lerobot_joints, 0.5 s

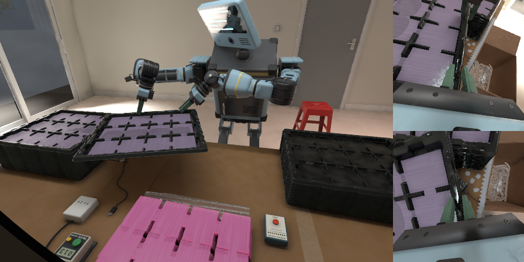R joints 117 73 -67 114 74 -112 -76, 474 -456 202, 14 -33 -94, -93 -36 -1, 19. L joints 123 -7 -85 101 57 -58 46, 401 -264 199, 27 -71 -65, -94 -35 -1, 19. Torso joints 314. Camera 1316 62 560, -86 -24 -45, -25 97 -3
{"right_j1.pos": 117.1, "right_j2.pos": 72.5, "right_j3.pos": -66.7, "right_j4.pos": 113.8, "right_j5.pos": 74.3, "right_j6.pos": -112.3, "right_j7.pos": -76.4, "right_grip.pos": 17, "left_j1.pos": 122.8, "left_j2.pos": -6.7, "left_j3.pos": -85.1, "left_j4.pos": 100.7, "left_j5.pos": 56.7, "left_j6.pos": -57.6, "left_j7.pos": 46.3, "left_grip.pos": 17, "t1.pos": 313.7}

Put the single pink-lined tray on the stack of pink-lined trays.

{"right_j1.pos": 121.9, "right_j2.pos": 82.7, "right_j3.pos": -73.5, "right_j4.pos": 120.5, "right_j5.pos": 72.4, "right_j6.pos": -115.0, "right_j7.pos": -66.5, "right_grip.pos": 0, "left_j1.pos": 118.2, "left_j2.pos": -7.4, "left_j3.pos": -86.8, "left_j4.pos": 93.4, "left_j5.pos": 60.4, "left_j6.pos": -36.5, "left_j7.pos": 27.6, "left_grip.pos": 1, "t1.pos": 312.8}
